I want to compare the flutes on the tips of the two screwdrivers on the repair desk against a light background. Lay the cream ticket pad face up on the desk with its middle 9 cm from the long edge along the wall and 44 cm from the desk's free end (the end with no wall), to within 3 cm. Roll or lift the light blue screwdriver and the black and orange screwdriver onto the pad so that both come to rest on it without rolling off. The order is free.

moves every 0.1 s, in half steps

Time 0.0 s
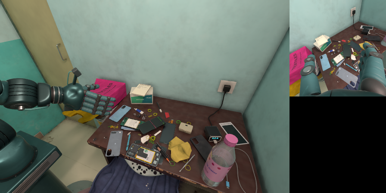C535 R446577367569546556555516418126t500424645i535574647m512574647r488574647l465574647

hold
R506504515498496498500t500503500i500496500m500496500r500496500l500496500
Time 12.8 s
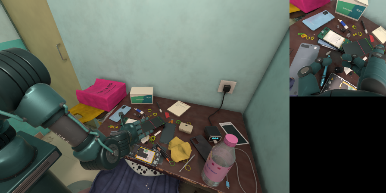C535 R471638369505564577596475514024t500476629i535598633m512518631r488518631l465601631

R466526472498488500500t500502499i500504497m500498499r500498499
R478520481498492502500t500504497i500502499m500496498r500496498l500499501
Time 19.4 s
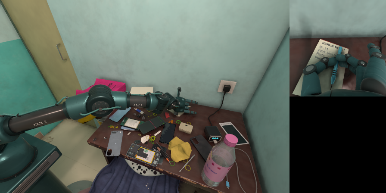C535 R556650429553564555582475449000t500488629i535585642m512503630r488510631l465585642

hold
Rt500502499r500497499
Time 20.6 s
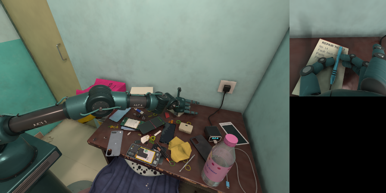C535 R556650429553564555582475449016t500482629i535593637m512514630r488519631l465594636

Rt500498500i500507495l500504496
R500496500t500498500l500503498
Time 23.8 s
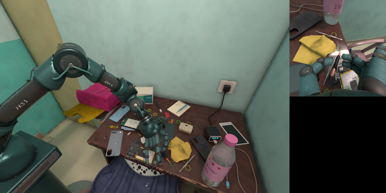C535 R513642344550564442442476423020t500479628i535600631m512518631r488518631l465602629

hold
hold
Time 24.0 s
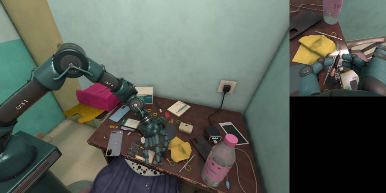C535 R513642344550564442441476423020t500479628i535600631m512518631r488518631l465602629

R489508491500508500500t500499500m500502500r500501500
R478518483500514500500
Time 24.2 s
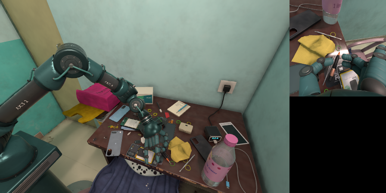C535 R512643343549564441439476424021t500479628i535600631m512518631r488518631l465602629

R476524481500516500500
R480526484500514500500
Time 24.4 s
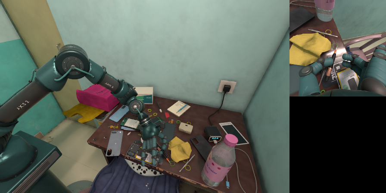C535 R509645341545564438435476428022t500479628i535600631m512519631r488519631l465602629

R489526491500508500500
R498522496
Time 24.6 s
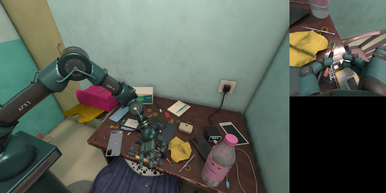C535 R507648340543564437433476430022t500479628i535600631m512519631r488519631l465602629

R503512496
R505504491
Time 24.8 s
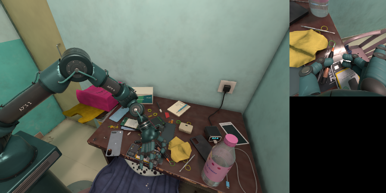C535 R508649340543564437432476430022t500479627i535600631m512519631r488519631l465602629

R512504478t500499501
R518504468
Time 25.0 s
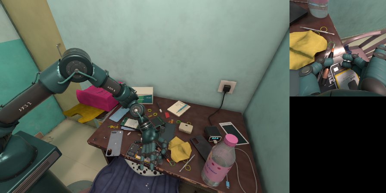C535 R509649337543564437432476430022t500479627i535600631m512519631r488519631l465602629

R522504465t500498502
R522504465
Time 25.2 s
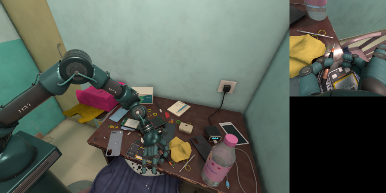C535 R511649334543564437432476430022t500480627i535600631m512519631r488519631l465602629

R517504470
R514502478t500497503
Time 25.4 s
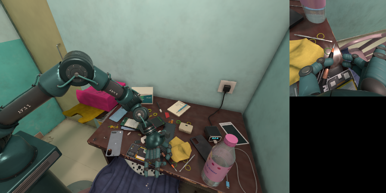C535 R513649331543564437432477430022t500479627i535600631m512519631r488519631l465602629

R509496489
R508492501
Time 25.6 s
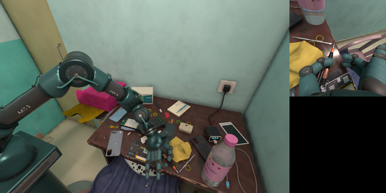C535 R514649329543565437433476430023t500478628i535600631m512519631r488519631l465602629

R520494514
R527502521t500500499
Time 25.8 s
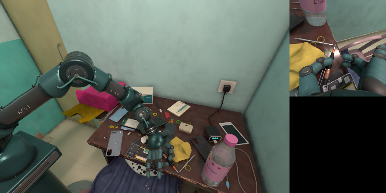C535 R515648330543565437432476430024t500477629i535600631m512519631r488519631l465602629

R520512514t500501499
R507520505
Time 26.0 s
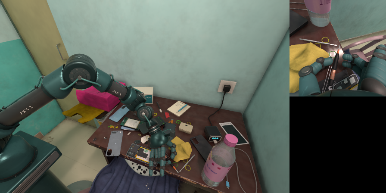C535 R518649332543564437432476430023t500478629i535600631m512519631r488519631l465602629

R500518500
R498520500
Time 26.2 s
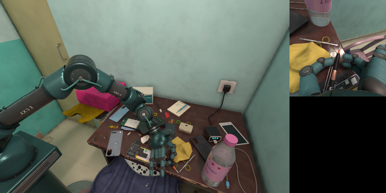C535 R518650333543565437432477430021t500480628i535600631m512519631r488519631l465602629

hold
hold
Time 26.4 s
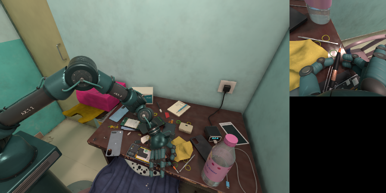C535 R518652332543565437432477430022t500479628i535600631m512519631r488519631l465602629

Rt500498501
Rt500501501i500502498m500498500r500498500
Rt500504500m500495500r500495500
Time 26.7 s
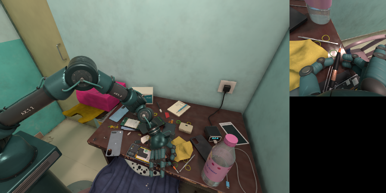C535 R518652332543564437432477430022t500479628i535600631m512519631r488519631l465602629

Rt500505500m500495500r500495500
Rm500495500r500495500
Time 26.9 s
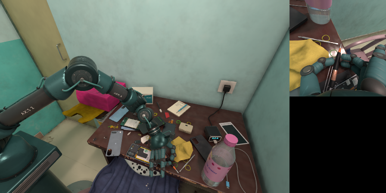C535 R518652333543564437433477430016t500481628i535599632m512516631r488515631l465602629

Rt500504500i500503497m500495500r500495500
Rt500503500m500495500r500495500
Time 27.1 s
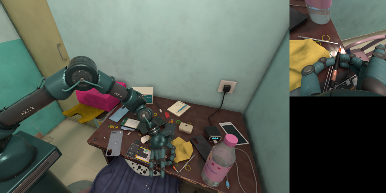C535 R518652333543564437433476430011t500483628i535599632m512513631r488513631l465602629

Rt500504500m500495500r500495500
Rt500504500m500495500r500494500
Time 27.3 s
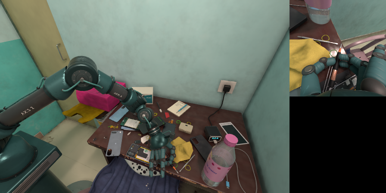C535 R518652332543564437433476430007t500485629i535599632m512510631r488511631l465602629

R502502500t500499500m500495500r500499500
Rm500495500
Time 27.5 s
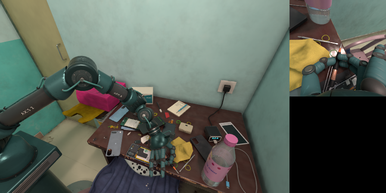C535 R518652332543564437433476430006t500485629i535599632m512507631r488511631l465602629

Rm500495500
Rm500495500
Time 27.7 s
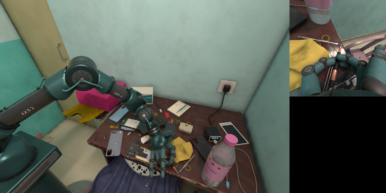C535 R518652332543564437433476430005t500484629i535599632m512504631r488511631l465602629

Rt500503499m500499499r500498499
Rt500505498i500502498m500499498r500496498l500498502
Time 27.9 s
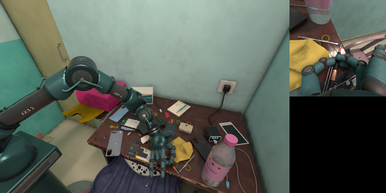C535 R518652332543564437433476430004t500485629i535599633m512502630r488511631l465602629

Rt500507497i500498501m500498498r500494498l500495504
Ri500495504l500494505
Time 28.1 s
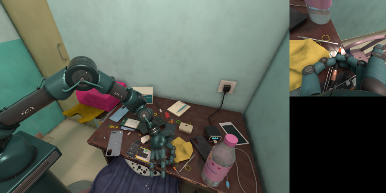C535 R518652332543564437433476430002t500486629i535596635m512502629r488511631l465599632

Ri500495504m500498499l500494505
R500496500t500506497i500496503r500493497l500494505
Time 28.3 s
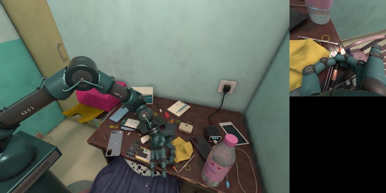C535 R518652332543564437433476430002t500486629i535592638m512501629r488511631l465596634

R500488500l500493505
R500478500i500498502l500493504
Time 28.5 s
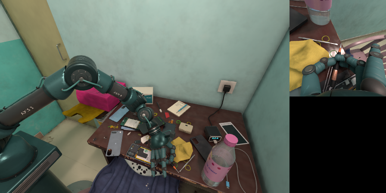C535 R518650332543564437433476430001t500486629i535591639m512500629r488511632l465592638

R500470500t500504498m500501501r500495498l500493504
R500462500t500503498i500501499l500493504
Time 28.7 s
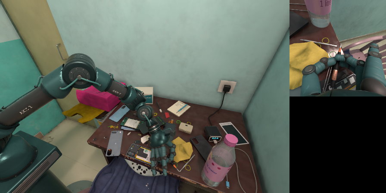C535 R518647332543564437433476430002t500486629i535589640m512501629r488511632l465587640

R500460500i500504497l500497502
R500474500l500500501
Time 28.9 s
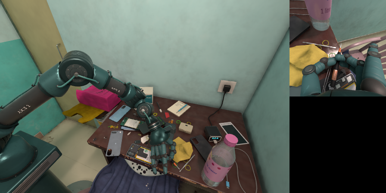C535 R518643332543564437433476430002t500486629i535589640m512501629r488511632l465585641

Ri500506496l500502499
hold
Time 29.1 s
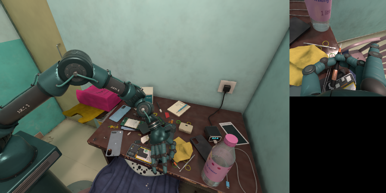C535 R518642332543564437433476430002t500486629i535591639m512501629r488511632l465587641

R500500500
R500496504
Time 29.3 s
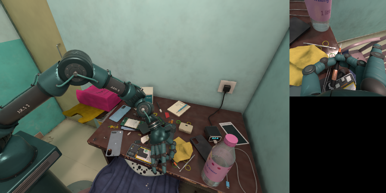C535 R518642332543564437433476430002t500486629i535593637m512501629r488511632l465587641

R507484521500492500500
R511472541500482500500
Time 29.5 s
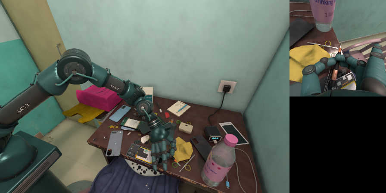C535 R519640336546564438436476427002t500486629i535594637m512501629r488511632l465587640

R513468557500474500500
R516468569500468500500
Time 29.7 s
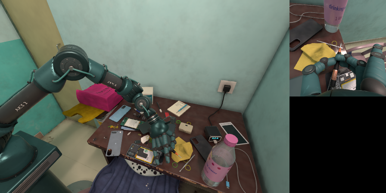C535 R521637342552564444444476421002t500486629i535594636m512501629r488511632l465587640

R519480574500464500500
R519492572500462500500l500501499
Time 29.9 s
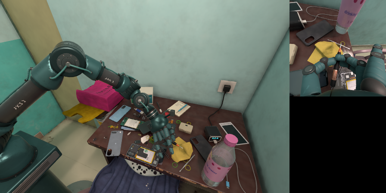C535 R523635351559564451455476414002t500486629i535594636m512501629r488511632l465587640

R518500570500464500500t500504498i500499500l500499500
R516500571502464500500i500498501m500499499r500494497l500497502
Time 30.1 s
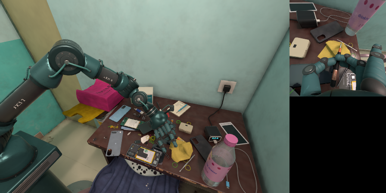C535 R525635357564564457464475410002t500486629i535594637m512501629r488511632l465587640

R518500568502462500500t500505497i500497502l500495503
R518498568500462500500t500506497r500493497l500495503
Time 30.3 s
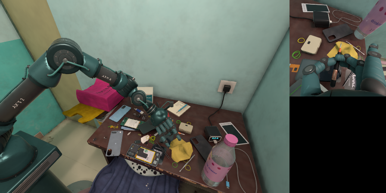C535 R527635366570564469481476405001t500486629i535588641m512500629r488511632l465584642

R518500568500464500500i500501499m500499499l500494503
R518500568502464500500i500501499
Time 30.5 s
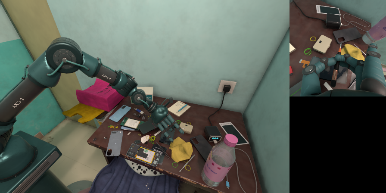C535 R529635374574564478493475403001t500487629i535587642m512500628r488512632l465581644

R518500568502462500500r500492496
R518500568502462500500m500499500l500498501
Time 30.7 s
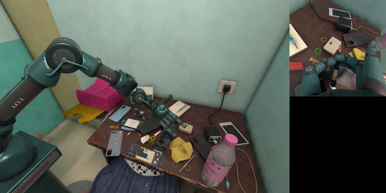C535 R531635382576564489507476403001t500487629i535585643m512500628r488512632l465579644

R520500568500462500500
R520500568500462500500
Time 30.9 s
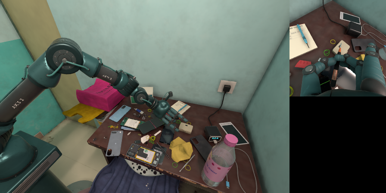C535 R533635390577564500521475405001t500487629i535584643m512500629r488512632l465578645

R520498568502464500500
R520500570502462500500
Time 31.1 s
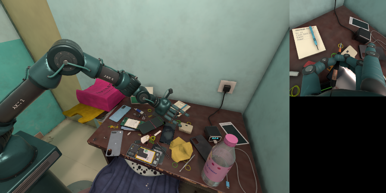C535 R535635396576564507530475408001t500487629i535584643m512500629r488512632l465578645

R520500570502462500500
R520500568500462500500
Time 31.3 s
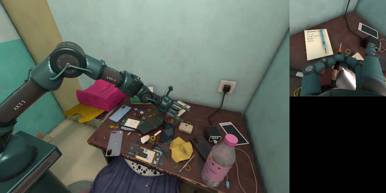C535 R537635406574564521545475414001t500487629i535584643m512500629r488512632l465578645

R522500568500462500500
R522502568502462502500
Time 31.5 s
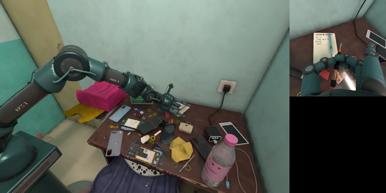C535 R540635414570564531557475422001t500487629i535584643m512500629r488512632l465578645

R520502568502464502500
R520504566500464500500
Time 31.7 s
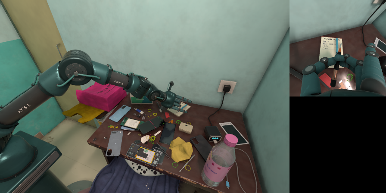C535 R542635421565565540567476430001t500487629i535584643m512500629r488512632l465578645

R519514560500466500500
R518524552502472500500
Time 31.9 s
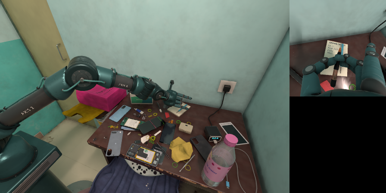C535 R544637428560565547575475438001t500487629i535584643m512500629r488512632l465578645

R515538543502480500500
R510546533502484500500
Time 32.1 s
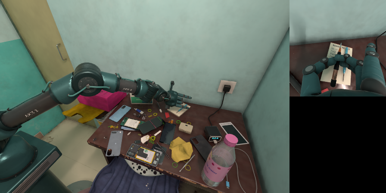C535 R545641432557565551579476444001t500487629i535584643m512500629r488512632l465578645

R506546519502490500500t500505497r500493497
R505540507t500504497m500501500
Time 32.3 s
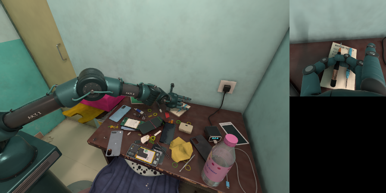C535 R545646434555564553581476446001t500487629i535584643m512500629r488512632l465578645

R500530504500498500500t500503498i500506496m500502501r500495497l500502499
R500522502i500508495l500505497
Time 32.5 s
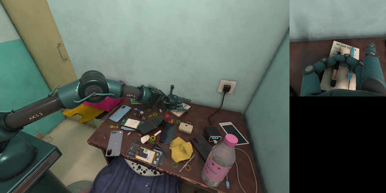C535 R545649435555564554581476447001t500487629i535585643m512501629r488512632l465579645

R500510500i500509494l500507496
Rl500507497
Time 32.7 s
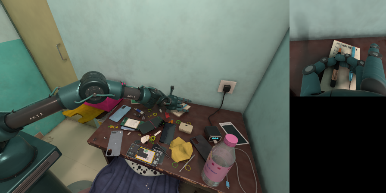C535 R545650435555564554581476447002t500487629i535589640m512501629r488512632l465582643

R500500500
hold
Rt500502498r500496498l500501499
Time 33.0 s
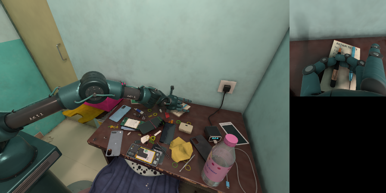C535 R545650434555564554581476447002t500487629i535591639m512501629r488512632l465587641

Rt500501499i500501499r500499499l500499500
R500498500t500499500i500499500r500501500
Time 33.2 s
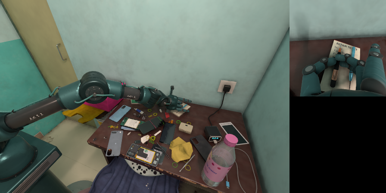C535 R545650435555564554581476447002t500486629i535591639m512501629r488512632l465587641

Ri500501500m500501500
R500498500t500499500i500502499m500502500r500501500
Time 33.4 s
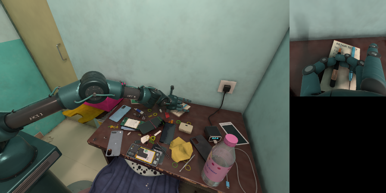C535 R545650435555564554581476446002t500486629i535588641m512501629r488512632l465586641

R500498500t500498500m500502500r500502500
R500494500t500496500i500502499m500504500r500503500l500501499
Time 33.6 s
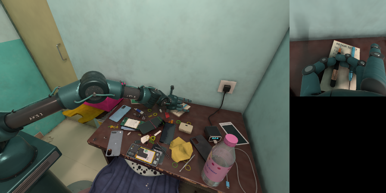C535 R545649435555564554581476446004t500486629i535590639m512503629r488513632l465586641

R500482500t500494500i500507495m500511501r500506500l500509495
R498468500t500491499m500515501r500508499l500512492
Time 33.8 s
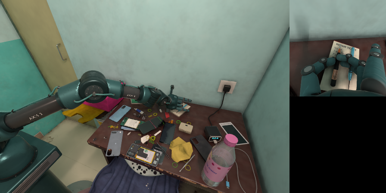C535 R545648435555564554581476446009t500483629i535592638m512506630r488515632l465589639

R493450495502502502500t500489500i500508494m500516501r500510499l500512492
R486436488504504502500t500488500i500507494m500515500r500511499l500505496
